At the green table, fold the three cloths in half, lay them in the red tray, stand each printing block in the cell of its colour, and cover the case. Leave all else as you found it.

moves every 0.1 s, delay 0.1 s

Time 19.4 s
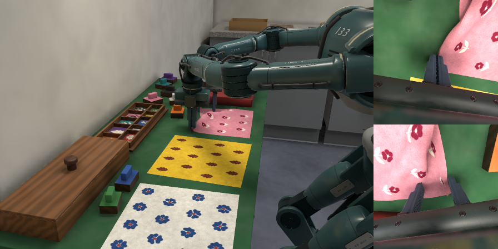C524 R515624571500600500400500496046e581562604 L501622527500600500598500479002e529560458

R500503500500500500500
hold
R499503500500500500495
hold
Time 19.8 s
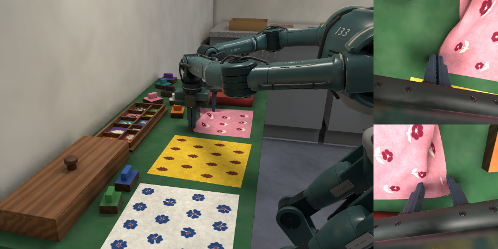C524 R515624571500600500400500496042e581562604 L501622527500600500598500479002e529560458

R500503500
hold
R500503500500500501495
hold
hold
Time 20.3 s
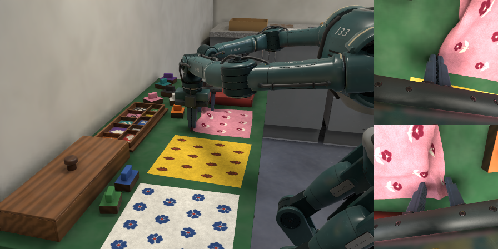C524 R515624570500600500400500496036e581562604 L501622527500600500598500479002e529560458

hold
R500503500500500500495
hold
R499503500
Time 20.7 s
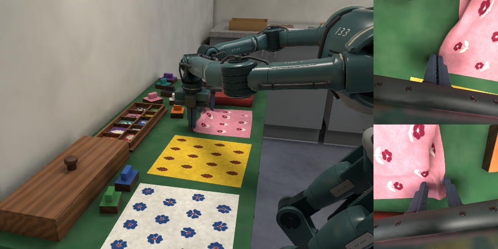C524 R515624570500600500400500496031e581562604 L501622527500600500598500479002e529560458

hold
R499503500500501500495
hold
hold
hold
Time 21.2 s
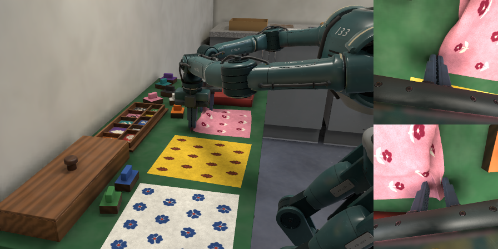C524 R515624570500600500400500496027e581562604 L501622527500600500598500479002e529560458

R500503500500500501496
hold
hold
hold
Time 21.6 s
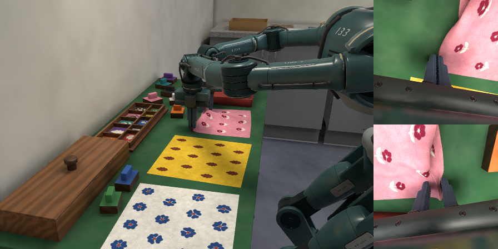C524 R515624570500600500400500496023e581562604 L501622527500600500598500479002e529560458

R500503500500500500495
hold
R499503500
hold
R499503500500500500494
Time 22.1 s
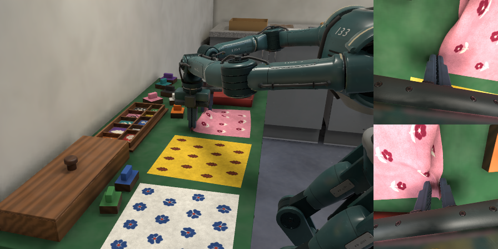C524 R515624570500600500400500496018e581562604 L501622527500600500598500479002e529560458

hold
hold
hold
R500503500500500500497
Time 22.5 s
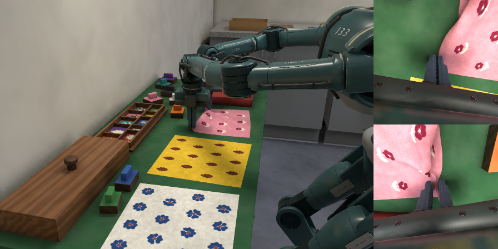C524 R515624570500600500400500496013e581562604 L501622527500600500598500479002e529560458

R500503500500500500506
hold
R500503500499500500490
R500503500499500500497
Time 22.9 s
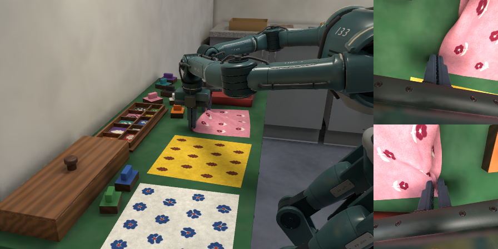C524 R515624570500600501400500496009e581562604 L501622527500600500598500479002e529560458

R500503501500500500505
hold
R500503501500500500495
hold
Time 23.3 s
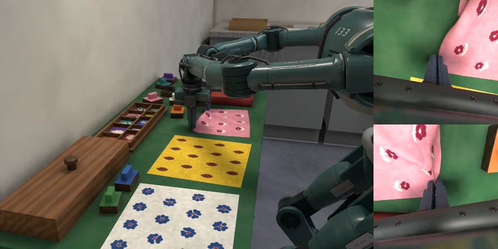C524 R515624570500600500400500496004e581562604 L501622527500600500598500479002e529560458

hold
hold
hold
hold
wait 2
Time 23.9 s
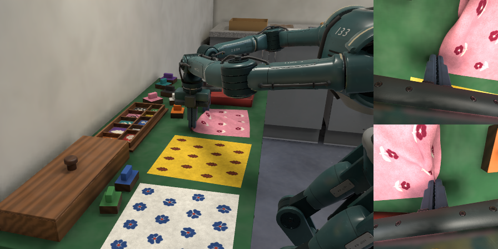C524 R515624570500600500400500496002e581562604 L501622527500600500598500479002e529560458

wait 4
R500499501501502500500 L500497499500498500500
R501494501501504501500 L501492498500497501500
R502487500500506502500 L502488498500496502500
R503483500500507503500 L504486497500495503500
R503484500500507503500 L505486496501495503500e495490489
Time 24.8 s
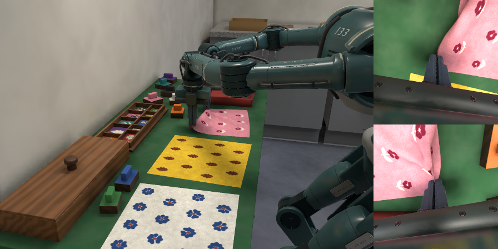C524 R515621570499600500400499501002e582561605 L501619527498600500598502482002e528558457

R504486500500505503500 L506487496501497503500e495489491
R506488500500504503500 L508489497500499503500
R507489501500503504500 L509489497500500504500
R509490500500503504500e511493508 L511490497501500504500
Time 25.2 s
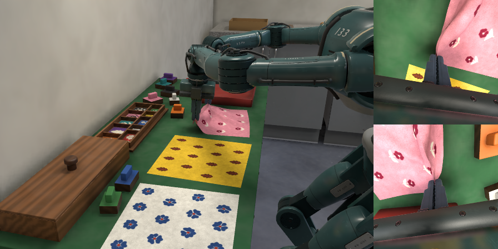C524 R517615571494600501401494509002e585559608 L504614526493600501599507487002e526554453

R510490500500503504500 L512490496501500504500
R510492500500503504500 L512491497500500504500
R508495500500502503500 L510494497
R505498500 L506497498500500501500
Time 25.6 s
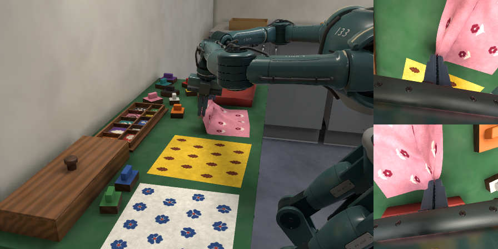C524 R521611571488599501402488513002e590556611 L508610524487599502598513487002e525551449

hold
hold
hold
hold
